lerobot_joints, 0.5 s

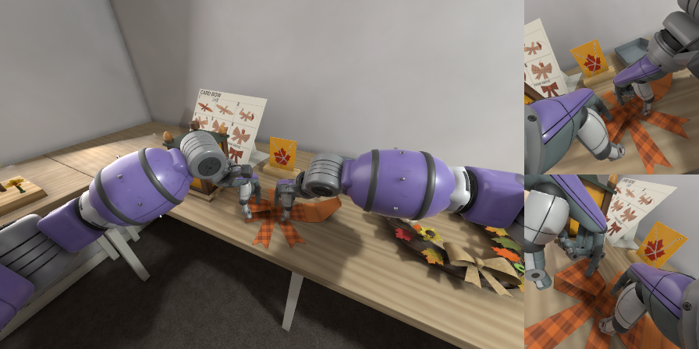R joints 121 40 -97 103 57 -53 66, 587 -55 17, -3 17 -98, 97 23 1, 32, tips 15 14 124, 15 79 125, 6 44 74, -10 40 66. L joints 100 33 -61 104 59 -77 47, 558 24 56, -15 -18 -97, -94 34 8, 32, tips 15 -14 124, 15 -79 125, 6 -44 74, -10 -40 66. Torso joints 304. Base. Camera 206 0 403, 83 0 -56, 0 -100 0
{"right_j1.pos": 120.8, "right_j2.pos": 39.6, "right_j3.pos": -97.2, "right_j4.pos": 103.2, "right_j5.pos": 56.7, "right_j6.pos": -53.0, "right_j7.pos": 65.7, "right_grip.pos": 34, "right_thumb_x.pos": 15.0, "right_thumb_y.pos": 14.4, "right_thumb_z.pos": 124.3, "right_index_x.pos": 15.0, "right_index_y.pos": 79.4, "right_index_z.pos": 125.3, "right_middle_x.pos": 6.1, "right_middle_y.pos": 43.8, "right_middle_z.pos": 74.4, "right_ring_x.pos": -10.2, "right_ring_y.pos": 40.0, "right_ring_z.pos": 65.9, "left_j1.pos": 99.9, "left_j2.pos": 33.0, "left_j3.pos": -61.3, "left_j4.pos": 103.6, "left_j5.pos": 59.1, "left_j6.pos": -76.9, "left_j7.pos": 46.9, "left_grip.pos": 34, "left_thumb_x.pos": 15.5, "left_thumb_y.pos": -14.0, "left_thumb_z.pos": 123.9, "left_index_x.pos": 15.0, "left_index_y.pos": -79.3, "left_index_z.pos": 125.0, "left_middle_x.pos": 6.1, "left_middle_y.pos": -43.6, "left_middle_z.pos": 74.4, "left_ring_x.pos": -9.7, "left_ring_y.pos": -40.3, "left_ring_z.pos": 66.1, "t1.pos": 303.9, "forward.pos": 0.0, "left.pos": 0.0, "turn_left.pos": 0.0}

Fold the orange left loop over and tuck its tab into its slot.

{"right_j1.pos": 120.4, "right_j2.pos": 39.7, "right_j3.pos": -97.4, "right_j4.pos": 103.3, "right_j5.pos": 55.9, "right_j6.pos": -52.8, "right_j7.pos": 66.1, "right_grip.pos": 35, "right_thumb_x.pos": 15.1, "right_thumb_y.pos": 12.6, "right_thumb_z.pos": 124.5, "right_index_x.pos": 15.0, "right_index_y.pos": 79.0, "right_index_z.pos": 124.9, "right_middle_x.pos": 6.1, "right_middle_y.pos": 43.8, "right_middle_z.pos": 74.6, "right_ring_x.pos": -10.4, "right_ring_y.pos": 40.0, "right_ring_z.pos": 66.0, "left_j1.pos": 99.5, "left_j2.pos": 33.4, "left_j3.pos": -61.3, "left_j4.pos": 103.7, "left_j5.pos": 59.1, "left_j6.pos": -76.6, "left_j7.pos": 46.6, "left_grip.pos": 34, "left_thumb_x.pos": 15.6, "left_thumb_y.pos": -14.0, "left_thumb_z.pos": 123.9, "left_index_x.pos": 15.0, "left_index_y.pos": -79.1, "left_index_z.pos": 125.0, "left_middle_x.pos": 6.1, "left_middle_y.pos": -43.7, "left_middle_z.pos": 74.7, "left_ring_x.pos": -9.7, "left_ring_y.pos": -39.5, "left_ring_z.pos": 66.1, "t1.pos": 303.8, "forward.pos": 0.1, "left.pos": 0.1, "turn_left.pos": 0.0}
